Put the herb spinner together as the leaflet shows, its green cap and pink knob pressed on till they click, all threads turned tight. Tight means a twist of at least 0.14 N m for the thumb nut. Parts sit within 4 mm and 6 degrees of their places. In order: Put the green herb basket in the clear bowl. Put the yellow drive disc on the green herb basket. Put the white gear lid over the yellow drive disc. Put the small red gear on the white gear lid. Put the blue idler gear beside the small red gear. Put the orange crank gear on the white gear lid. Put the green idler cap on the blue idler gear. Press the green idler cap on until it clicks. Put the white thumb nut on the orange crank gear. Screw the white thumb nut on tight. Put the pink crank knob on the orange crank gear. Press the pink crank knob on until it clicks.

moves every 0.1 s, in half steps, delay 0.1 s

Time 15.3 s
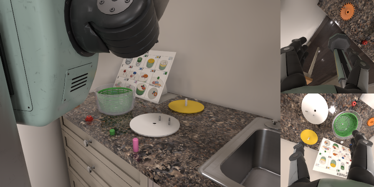C518 R499511465500600500404500529126t500425645i523574647m500574647r477574647e526432393 L379546477498600499598502480109t500564645i523437647m500438647r477437647e328450428

R561564515501514504500t500510500i500491500m500491500r500491500
R576580519503520503500t500510500i500490500m500490500r500490500
R583588520503524505500t500509500i500490500m500490500r500490500
R583588520504528507500t500507499i500489499m500489499r500489499
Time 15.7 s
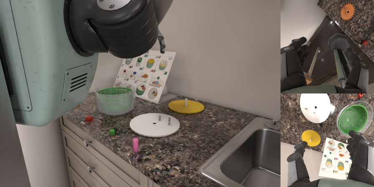C518 R511524469498600501408498538111t500434646i523563647m500563647r477563647e536439396 L379546477498600499598502480109t500564645i523437647m500438647r477437647e328450428

R581586520505530505500t500506499i500489499m500489499r500489499e559574517
R581588522505530505500t500506500i500489500m500489500r500489500e559586517
R581588520505530505500t500507499i500490500m500490500r500490500e550580513
R583588522505532505500t500508499i500489500m500489500r500489500e545580508
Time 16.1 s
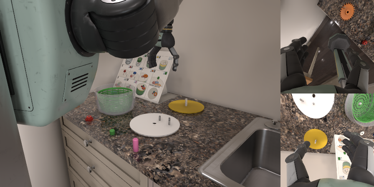C518 R528543475494600504418492557090t500442645i523550646m500550646r477550646e549455399 L379546477498600500598502480109t500564645i523437647m500438647r477437647e328450428

R581588522505530505500t500509500i500489500m500489500r500489500e535580510
R579588521507526504500t500510500i500488500m500488500r500488500e527574510
R576582519507522503500t500510500i500488500m500488500r500488500e521576512
R570574517505520503500t500510500i500488500m500488500r500488500
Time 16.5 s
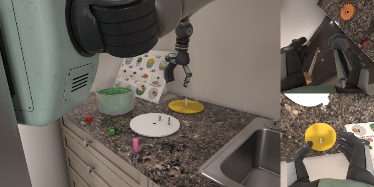C518 R546563480491599509433487573068t500451645i523537646m500537646r477537646e557471401 L379546477498600499598502480109t500564645i523437647m500438647r477437647e328450428

R555558514504514501500t500510500i500489500m500489500r500489500
R535538510504508499500t500510500i500495500m500495500r500495500
R517518502t500511500i500496500m500496500r500496500
Rt500512500
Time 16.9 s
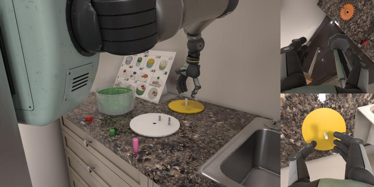C518 R559576484491599512442484580045t500462645i523524646m500524646r477524646e559482403 L379546477498600499598502480109t500564645i523437647m500438647r477437647e328450428

Rt500508500i500500501m500500501r500500501
Rt500510498i500494499m500494499r500494499
Rt500501500i500499500m500499500r500499500
Rt500503500
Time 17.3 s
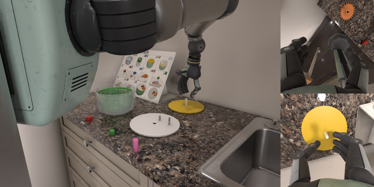C518 R559577484491599513442484580032t500473645i523522647m500522647r477522647e559483402 L379546477498600499598502480109t500564645i523437647m500438647r477437647e328450428

Rt500508498i500497499m500497499r500497499
Rt500520493i500490497m500490497r500490497
Rt500500501i500501500m500501500r500501500
R497496497t500495502
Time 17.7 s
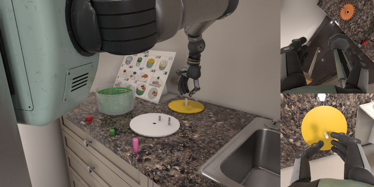C518 R559577484491599513442484580013t500485642i523516645m500516645r477516645e559483403 L379546477498600499598502480109t500564645i523437647m500438647r477437647e328450428

hold
R499498496
hold
hold
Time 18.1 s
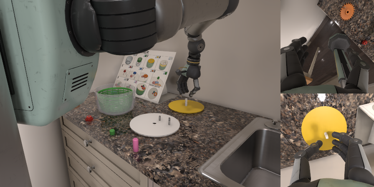C518 R559576484491599513442484580026t500477644i523521646m500521646r477521646e559483402 L379546477498600499598502480109t500564645i523437647m500438647r477437647e328450428

R497516497500510500500
R493534497498518500500
R493540497499514502500
R498534499
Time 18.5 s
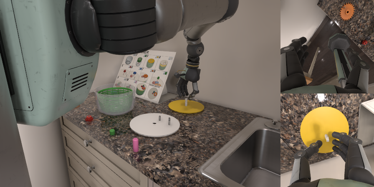C518 R558581484492599513449485585027t500477645i523521646m500521646r477521646e559485403 L379546477498600499598502480109t500564645i523437647m500438647r477437647e328450428

R500520498
hold
hold
hold
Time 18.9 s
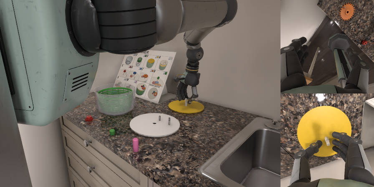C518 R558585484491599513450484585027t500477645i523521646m500521646r477521646e559488404 L379546477498600499598502480109t500564645i523437647m500438647r477437647e328450428

Rt500503500i500497500m500497500r500497500
Rt500504500i500496500m500496500r500496500
Ri500496500m500496500r500496500
Rt500504500i500496500m500496500r500496500
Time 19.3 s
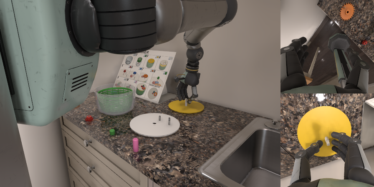C518 R558585484491599513450484585022t500479645i523519646m500519646r477519646e559488404 L379546477498600499598502480109t500564645i523437647m500438647r477437647e328450428

Rt500504500i500496500m500496500r500496500
Rt500504500i500496500m500496500r500496500
Rt500504500i500496500m500496500r500496500
Rt500504500i500496500m500496500r500496500
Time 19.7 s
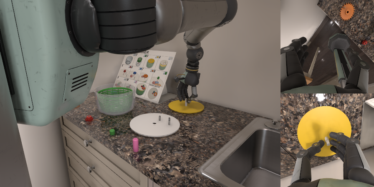C518 R558585484491599513450484585013t500484645i523514646m500514646r477514646e559488404 L379546477498600499598502480109t500564645i523437647m500438647r477437647e328450428

Rt500504500i500496500m500496500r500496500
Rt500504500i500496500m500495500r500496500
Rt500504500i500496500m500495500r500496500
Rt500499500i500495500m500501500r500495500
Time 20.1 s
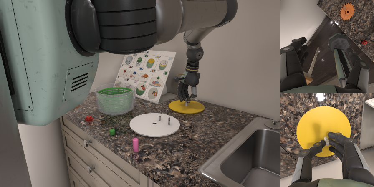C518 R558585484491599513450484585006t500487645i523510646m500511647r477510646e559488404 L379546477498600499598502480109t500564645i523437647m500438647r477437647e328450428

Ri500495500m500501499r500495500
Rt500502499i500500499m500497499r500500499
Rt500508498i500499499m500494499r500499499
Rt500512496i500497498m500492498r500497498
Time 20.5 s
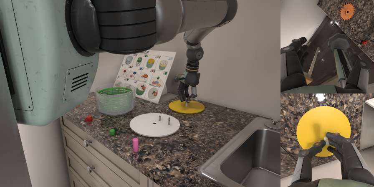C518 R558585484491599513450484585006t500487645i523506646m500511647r477506646e559488404 L379546477498600499598502480109t500564645i523437647m500438647r477437647e328450428

Rt500512495i500496498m500491497r500496498
Rt500511495m500490496
R499480496i500498499m500489495r500498499
R499450496
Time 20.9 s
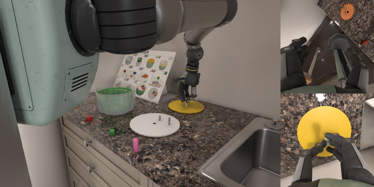C518 R558585484491599513450484585003t500491644i523503644m500511647r477503644e559488404 L379546477498600499598502480109t500564645i523437647m500438647r477437647e328450428

R500416498t500509496m500488495
R500388498500498500500e489440496
R495372497500494500500
R487368497500494498500
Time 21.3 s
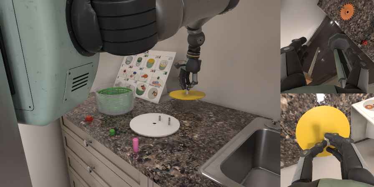C518 R558565484491599513449484584003t500491644i523502644m500512647r477502644e559479401 L379546477498600499598502480109t500564645i523437647m500438647r477437647e328450428

R465384498500494498500
R429406496500492500500
R398440495498490500500e472460504
R379476493498490500500e468464512
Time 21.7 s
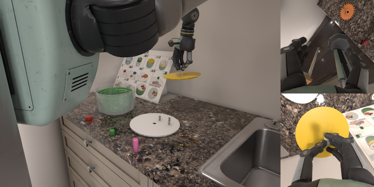C518 R547543484491599513444484581003t500491644i523502644m500512647r477502644e556467399 L379546477498600499598502480109t500564645i523437647m500438647r477437647e328450428

R371498493500492500500e470480519
R369506493500492502500e471494525
R369508493500492502500e465500533
R373508492500494502500e461502536
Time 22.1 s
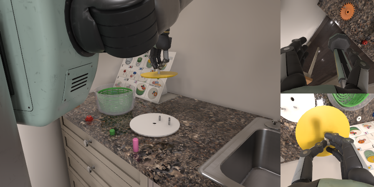C518 R519542483490599512439485578003t500491644i523502644m500512647r477502644e550461402 L379546477498600499598502480109t500564645i523437647m500438647r477437647e328450428

R369508491500494502500t500508497m500486495e454502539
R373508493500492500500e446502541
R371508493500492500500e437504545
R373506493500494502500e432506544
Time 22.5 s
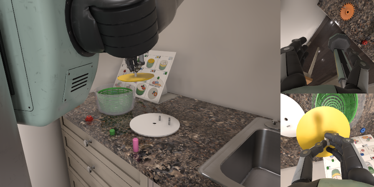C518 R491545481490599511435485574003t500491644i523502644m500512648r477502644e540461410 L379546477498600499598502480109t500564645i523437647m500438647r477437647e328450428

R390522493500496502500e438514541
R418548492500496502500e451530538
R454560494e472536529
R485558497
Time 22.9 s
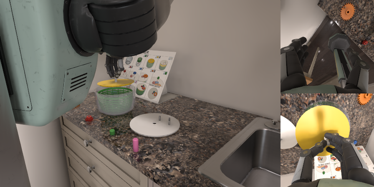C518 R469552481489599511432485572003t500491644i523502644m500511648r477502644e528464419 L379546477498600499598502480109t500564645i523437647m500438647r477437647e328450428

R501540496
R503516495
hold
hold
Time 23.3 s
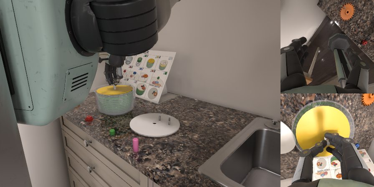C518 R468560481489599511432484572003t500491644i523502644m500511648r477502644e527469421 L379546477498600499598502480109t500564645i523437647m500438647r477437647e328450428

hold
Ri500499500m500486493r500499500
hold
R503498497
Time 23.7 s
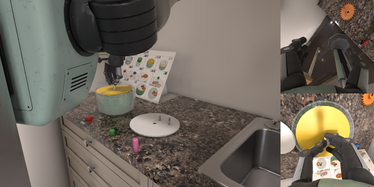C518 R468559481489599511432484572003t500491644i523502644m500511647r477502644e527469421 L379546477498600499598502480109t500564645i523437647m500438647r477437647e328450428

R503498497
R505498497
hold
hold
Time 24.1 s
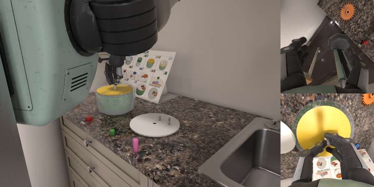C518 R469559481489599511432484572003t500491644i523501644m500511647r477501644e527469421 L379546477498600499598502480109t500564645i523437647m500438647r477437647e328450428

hold
R505500497502496501500
R507502494505492503500
R505504495505494503500
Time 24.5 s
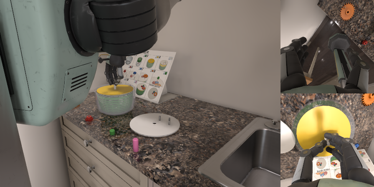C518 R469560481488599512431483570003t500491644i523501644m500511647r477501644e528469421 L379546477498600499598502480109t500564645i523437647m500438647r477437647e328450428

R503506497
R501506498
R501506498
R501506496
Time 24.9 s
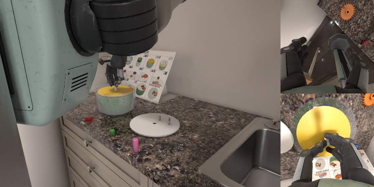C518 R470561481487598513430481569003t500491644i523501644m500511647r477501644e530470420 L379546477498600499598502480109t500564645i523437647m500438647r477437647e328450428

R501506496
hold
hold
hold
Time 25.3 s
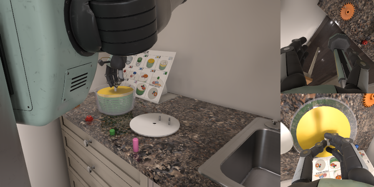C518 R469562480487598513430481569003t500491644i523501644m500512647r477501644e530471420 L379546477498600499598502480109t500564645i523437647m500438647r477437647e328450428

hold
Rt500504498m500492497
R503498497t500499500m500500501
Ri500501500m500501500r500501500
R501496498t500499500
R501494498t500499500i500502500m500500499r500502500
R501490498t500498500i500502500m500500499r500502500
R501466498t500495500i500506501m500504500r500506501
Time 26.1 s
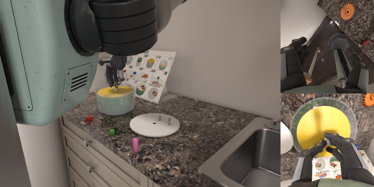C518 R470562480487598513430481569007t500490644i523502644m500514648r477502644e530471420 L379546477498600499598502480109t500564645i523437647m500438647r477437647e328450428

R501438498500496500500t500491500i500512502m500507499r500512502
R503420495498472499500t500489500i500516502m500509499r500516502e484450485
R508420492497448497500t500487501i500517502m500510500r500517502
R521446485497436495500t500487500i500515501m500511500r500515501
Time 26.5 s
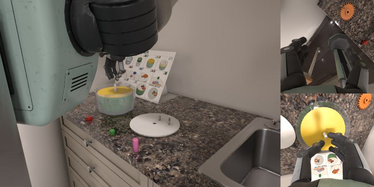C518 R470551480486598511424482563020t500482645i523513645m500520647r477513645e529464418 L379546477498600499598502480109t500564645i523437647m500438647r477437647e328450428

R533482474497432495500t500487500i500514500m500512500r500514500
R544512467499434494500t500487500i500513500m500512500r500513500
R547524464498432492500t500488500i500512500m500511500r500512500
R547526462498432492500m500507500e507484488
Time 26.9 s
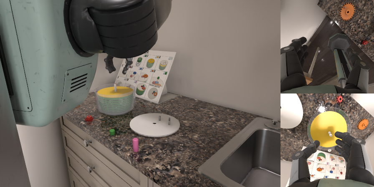C518 R476545476487599503403487520048t500468645i523531646m500533647r477531646e530458414 L379546477498600499598502480109t500564645i523437647m500438647r477437647e329450428

R543524463501432494500m500503500e507482486
R539522464503434493500
R539524466503434493500
R539524466503432493500
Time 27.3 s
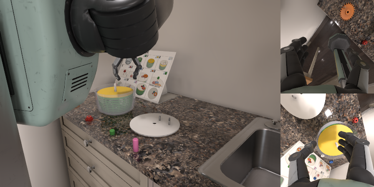C518 R485551468492600498405492470061t500460645i523538646m500539647r477538646e533454411 L379546477498600499598502480109t500564645i523437647m500438647r477437647e328450428

R539522466503432495500
R539522466505434495500
R539522466505434497500e525504486
R537520467505434497500e533510484
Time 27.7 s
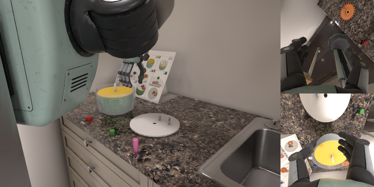C518 R494557462498600498432497427062t500460645i523538646m500539647r477538646e536452407 L379546477498600499598502480109t500564645i523437647m500438647r477437647e328450428

R537522467505432497500e540520485
R540522468506434499500e544520479
R539522466506434499500e551526474
R539524464508432498500e555538473
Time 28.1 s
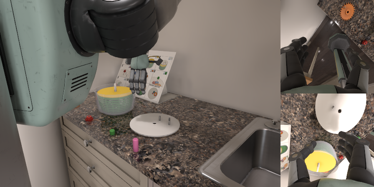C518 R502561455500600502475502403062t500460645i523538646m500539647r477538646e545455402 L379546477498600499598502480109t500564645i523437647m500438647r477437647e328450428

R539524466508432500500e560540466
R543522465507432503500e554530459
R543524463507432503500e555538454
R543524463507434503500e556544450
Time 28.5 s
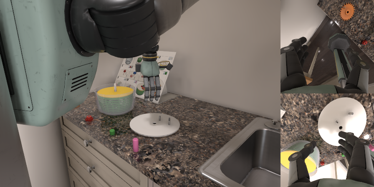C518 R511567448498600507526507404062t500460645i523538646m500539647r477538646e558462394 L379546477498600499598502480109t500564645i523437647m500438647r477437647e328450428

R545526463505434503500e555550446
R548528460505432505500e550548441
R552530457505432505500e549554435
R556532456505436505500e542552435
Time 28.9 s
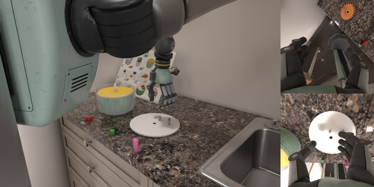C518 R520573441491599508569512429062t500460645i523538646m500539647r477538646e570472382 L379546477498600499598502480109t500564645i523437647m500438647r477437647e328450428

R556534456503440505500e535552438
R547528462503452503500e524540451
R534520471500468502500
R517508484500484500500
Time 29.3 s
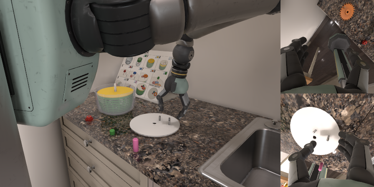C518 R532580432484599506592517464062t500460645i523538646m500539647r477538646e578483368 L379546477498600499598502480109t500564645i523437647m500438647r477437647e328450428

hold
R498498499
hold
hold
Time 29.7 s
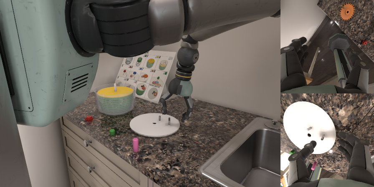C518 R534581430483599505594517471062t500460645i523538646m500539647r477538646e579484366 L379546477498600499598502480109t500564645i523437647m500438647r477437647e329450428

hold
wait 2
R498498499
R496498501
hold
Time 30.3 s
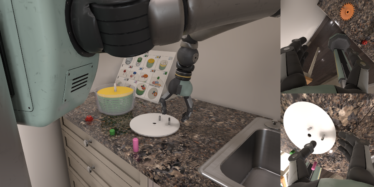C518 R534581430484599505594517471062t500460645i523538646m500539647r477538646e579484366 L379546477498600499598502480109t500564645i523437647m500438647r477437647e329450428

R500500498
hold
R499502496
R501520498
